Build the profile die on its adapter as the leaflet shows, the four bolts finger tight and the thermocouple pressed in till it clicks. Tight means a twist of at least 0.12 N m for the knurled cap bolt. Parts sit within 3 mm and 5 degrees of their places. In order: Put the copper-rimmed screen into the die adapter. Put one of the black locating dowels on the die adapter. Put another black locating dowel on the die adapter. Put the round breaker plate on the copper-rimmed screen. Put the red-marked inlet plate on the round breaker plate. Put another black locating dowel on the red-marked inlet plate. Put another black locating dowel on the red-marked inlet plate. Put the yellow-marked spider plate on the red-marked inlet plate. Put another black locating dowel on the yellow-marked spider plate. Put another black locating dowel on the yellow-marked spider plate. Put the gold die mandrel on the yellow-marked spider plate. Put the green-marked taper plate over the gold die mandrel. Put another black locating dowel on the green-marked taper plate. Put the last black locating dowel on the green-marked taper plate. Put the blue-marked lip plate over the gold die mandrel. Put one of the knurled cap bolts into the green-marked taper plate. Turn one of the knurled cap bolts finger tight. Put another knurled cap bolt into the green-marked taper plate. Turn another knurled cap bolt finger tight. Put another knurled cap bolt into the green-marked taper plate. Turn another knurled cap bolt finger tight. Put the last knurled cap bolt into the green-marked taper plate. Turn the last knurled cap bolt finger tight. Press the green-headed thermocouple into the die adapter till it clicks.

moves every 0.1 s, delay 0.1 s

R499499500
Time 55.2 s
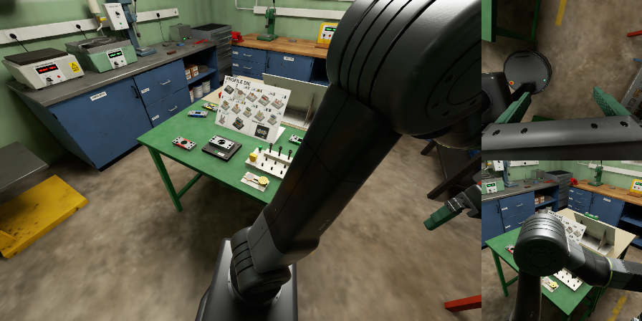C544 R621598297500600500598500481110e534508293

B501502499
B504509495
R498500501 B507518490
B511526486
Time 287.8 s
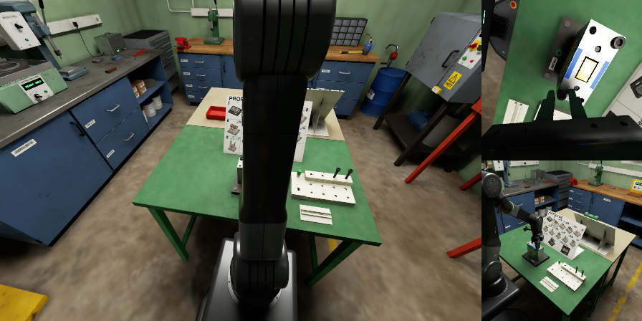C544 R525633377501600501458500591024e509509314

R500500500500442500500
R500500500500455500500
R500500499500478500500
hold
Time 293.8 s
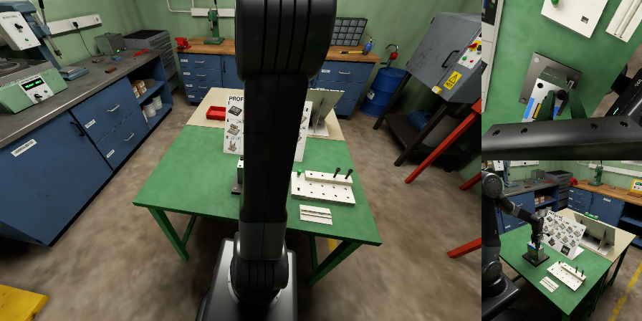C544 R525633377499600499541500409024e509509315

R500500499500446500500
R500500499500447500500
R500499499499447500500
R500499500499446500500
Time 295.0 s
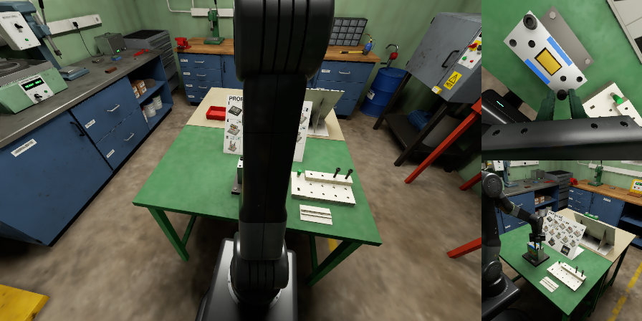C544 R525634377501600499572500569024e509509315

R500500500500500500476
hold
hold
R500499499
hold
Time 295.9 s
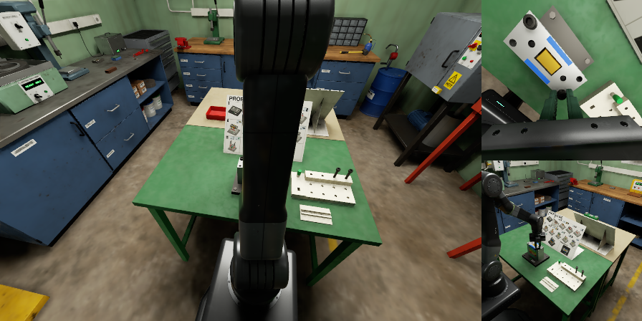C544 R525633377501600499572500569016e509509315

hold
R500500499501512500500
R500500499501534500500
R500500499500550500500
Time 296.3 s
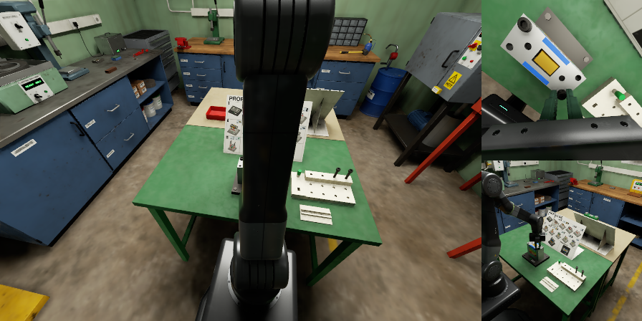C544 R525633377501600499577500564015e509509315

R500500499500554500500
R500500499500554500500
R500500499500554500500
R500500499500554500500
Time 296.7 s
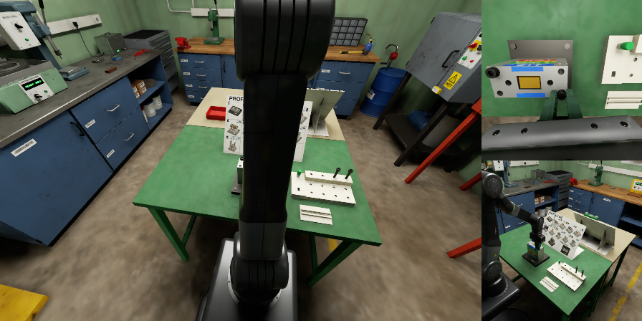C544 R525634377500600499598500481015e509509315

R500500499500554500500
R500500499500554500500
R500500499500554500500
R500500499500554500500
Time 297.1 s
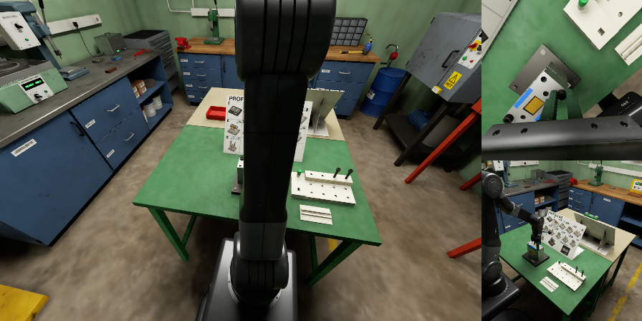C544 R525634377498600499552500415015e509509315

R500500499500555499500
R500500499500551499500
R500500499500545500500
R500500499500542500500
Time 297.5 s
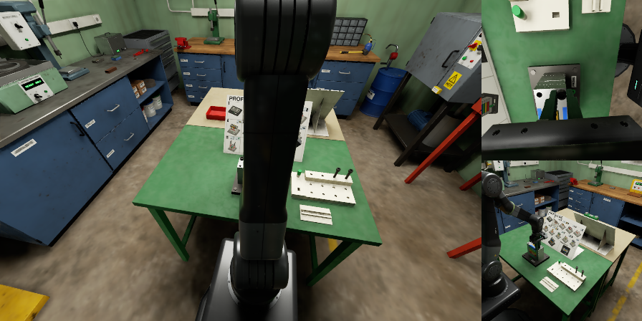C544 R525634377499600500477500403015e509509314

R501500499500540500500
R500500499501540500500
R500500499501541500500
R500500500500540500500
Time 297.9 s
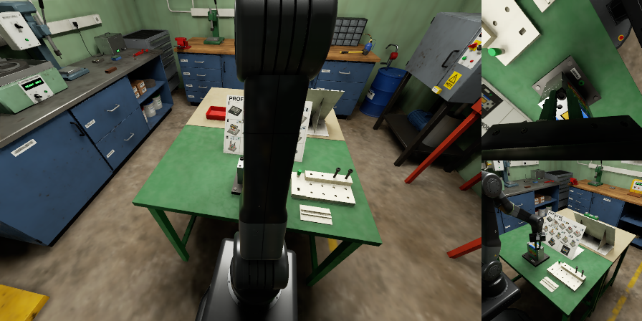C544 R525634377499600501426500433016e509509314

R500499500500540500500
R500499500500531500500
R500499499500515500500
hold
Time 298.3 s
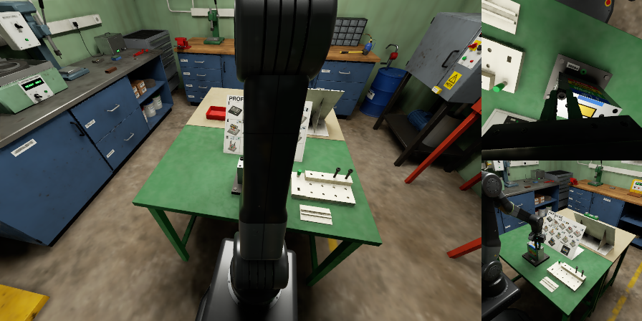C544 R525634377499600501403500474015e509509314

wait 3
R500499499500500500515
R500499499500500500509
hold
hold
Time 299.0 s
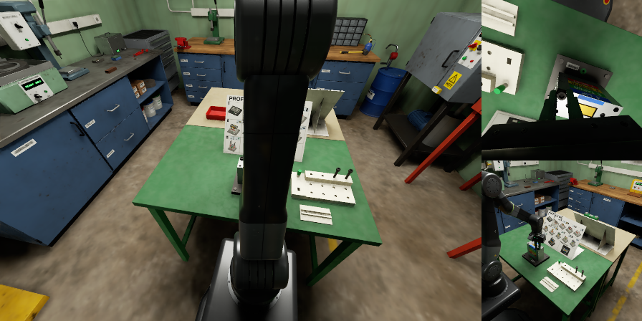C544 R525634377499600501403500477027e509509314

R500500500
hold
hold
hold
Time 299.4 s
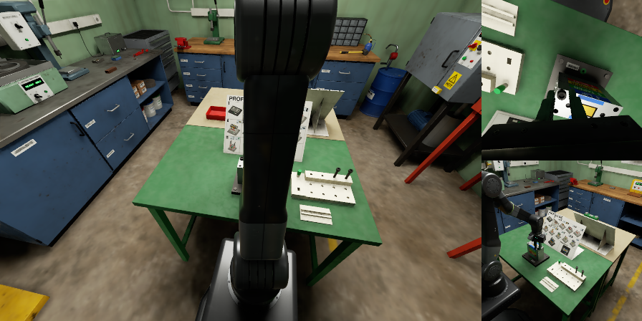C544 R525634377499600501403500477024e509509314

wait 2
R503490499500497500500
R508481500500491500500
R520479501500479500500
R531482502500468500500
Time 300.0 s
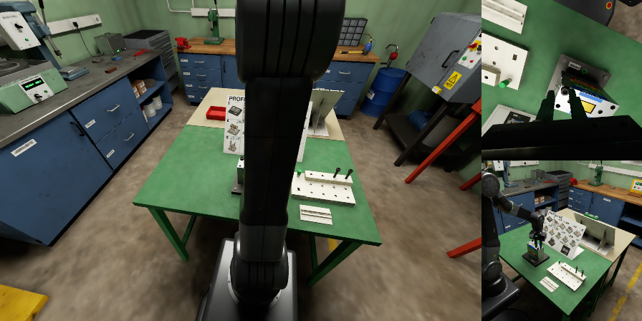C544 R528628377499600501406500467024e510508311

R536488503500462500500
R537494503500461500500
R537497503499460499500
R538498503499460499500
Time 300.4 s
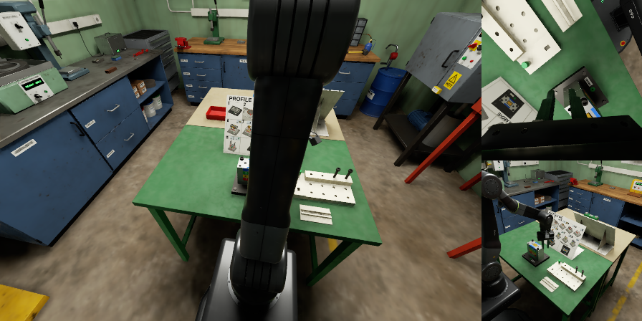C544 R544624379498600501438500422024e514508311

R537500503500460499500
R537500503500460500500
R537500503500460500500
R537500503500460499500
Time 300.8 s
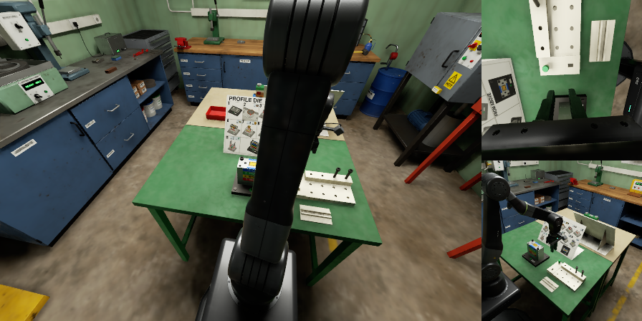C544 R560624380498600500494500400024e520510317

R536500503500460499500
R536501503500460499500
R537502503500461500500
R537504503500461500500
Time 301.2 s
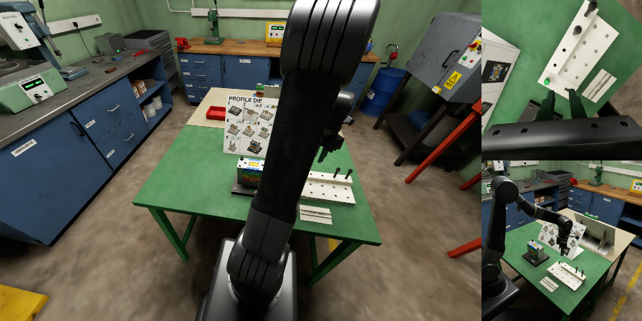C544 R574624382499600500546500411024e527513323

R537506503500460499500
R536508503500460499500
R535513503500461500500
R534519502500463500500
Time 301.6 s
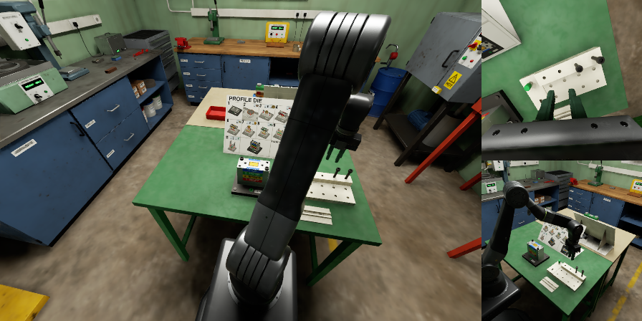C544 R591627383500600499588500453024e536518329

R527526501501470499500
R518530501501479499500
R508526500500489499500
R502519500500496499500
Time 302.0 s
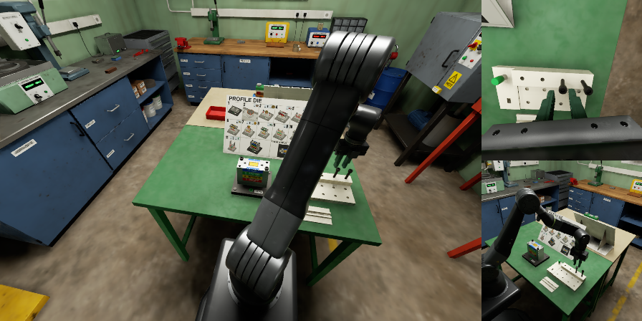C544 R604640384500600500600500498024e546525336

R499510499
hold
hold
hold
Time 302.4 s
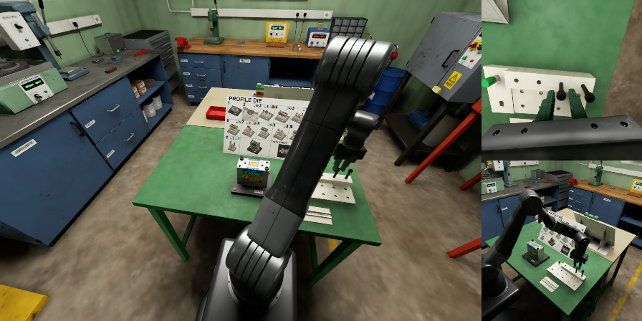C544 R604644384500600500600500500024e548527339

hold
hold
R498498499
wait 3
R499499499500500500476
hold
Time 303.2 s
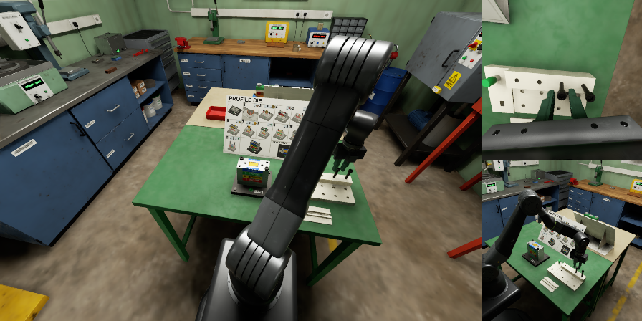C544 R604643384500600500600500500024e548527338

hold
hold
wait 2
R499493500
R499483500
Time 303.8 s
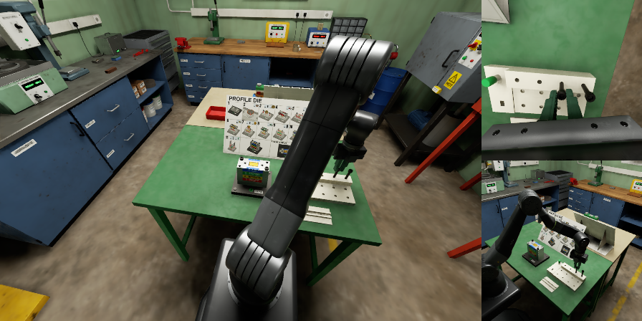C544 R604643384500600499600500500015e548527338

R498466499
R497449499500498500500
R490442501500490500500
R478445503500477500500
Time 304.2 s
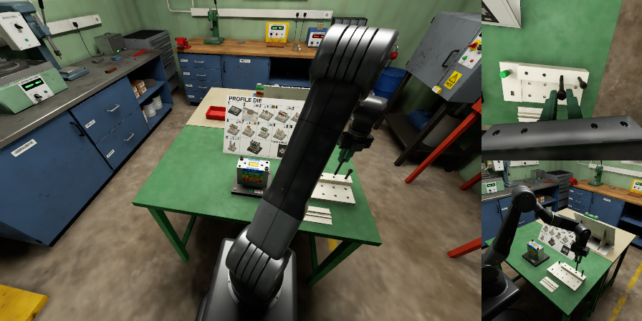C544 R603626385500600500600500503015e544522333

R468456504500467500500
R462470505500461501500
R461481505499459501500
R461487505499459500500
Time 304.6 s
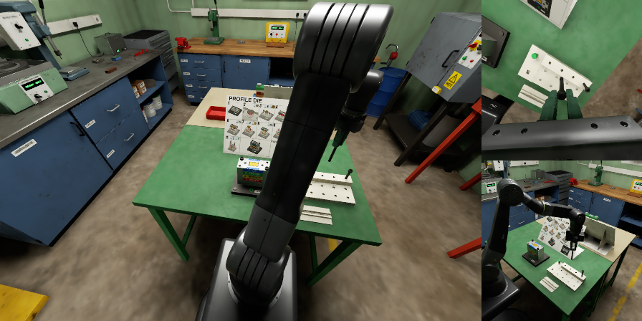C544 R591610387500600500589500545015e533515325

R461492505500459500500
R462494505500459501500
R462495504500459501500
R462496503500459500500
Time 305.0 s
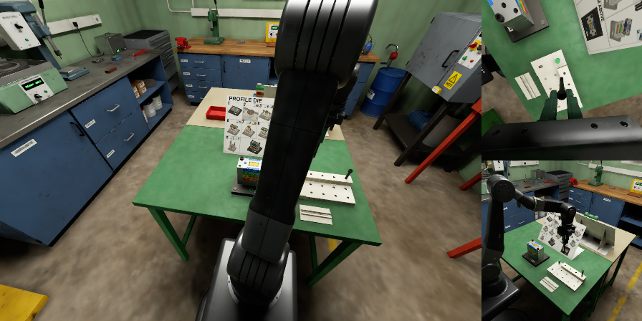C544 R573606389500600499538500593015e524512320

R461496501500459500500
R461496499500459501500
R462496498500459501500
R462496497500459500500
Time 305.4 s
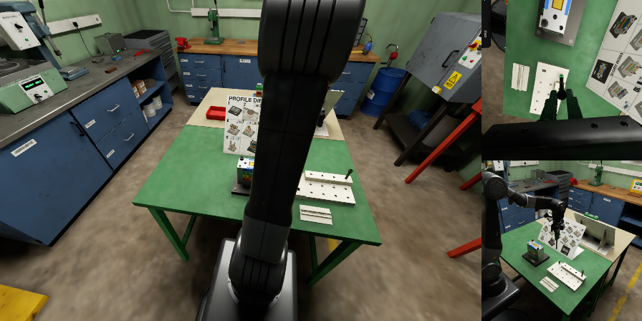C544 R556605390501600500476500597015e518509315

R462495497500459500500
R462495496500459501500
R462496495500459501500
R462497494500459501500
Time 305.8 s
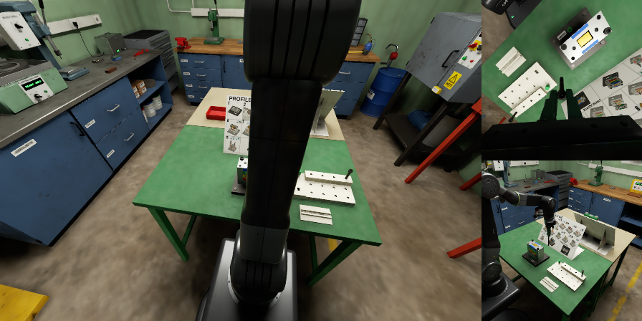C544 R539603389501600500423500564015e512507309

R468499495500466501500
R479504497500477501500
R490506498500488500500
R497504499500496500500
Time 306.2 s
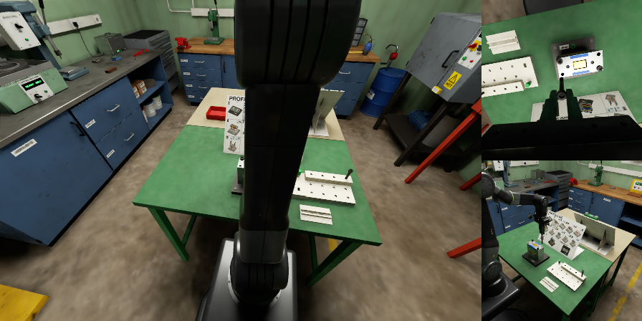C544 R527604387500600500403500524015e510507305

hold
R500499499
hold
hold
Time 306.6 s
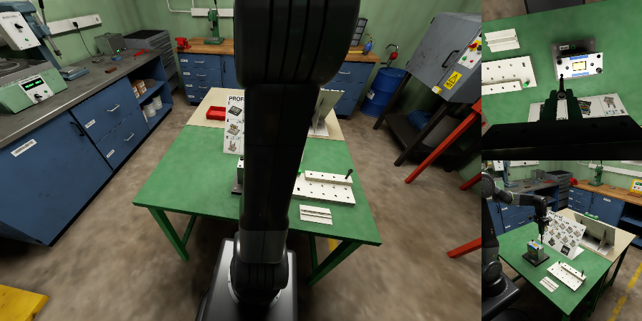C544 R527605387500600500403500523015e509507305

hold
R501500500
hold
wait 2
R500507499
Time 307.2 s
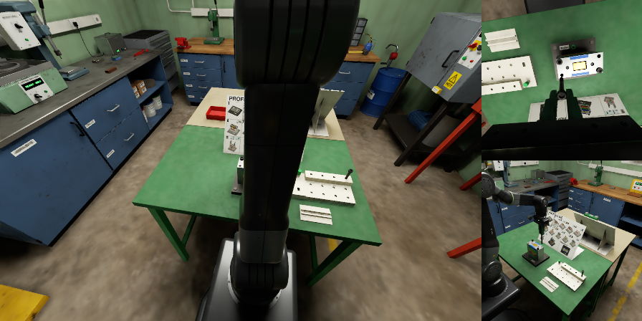C544 R527605387500600500403500523015e510507305

R500514499501500500500
R500516499
R500514499
R500511499
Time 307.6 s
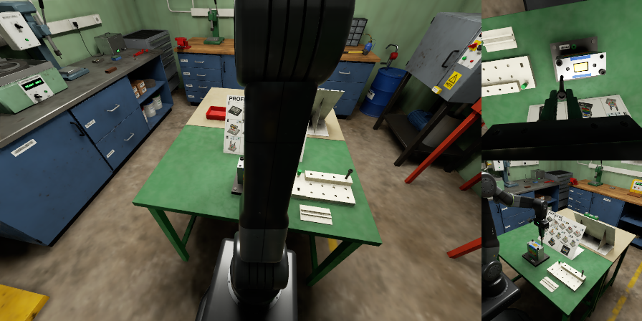C544 R527610387500600501403500523015e510507307

R500508499
R500504499
hold
hold
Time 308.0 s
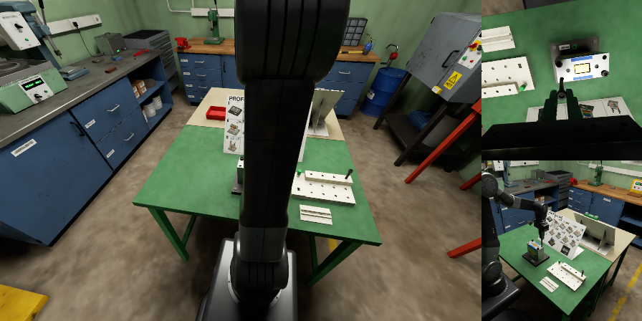C544 R527614387500600501403500523015e510507309

R500508499
R500518500
R500524500
R500526500
R500526499501499500500
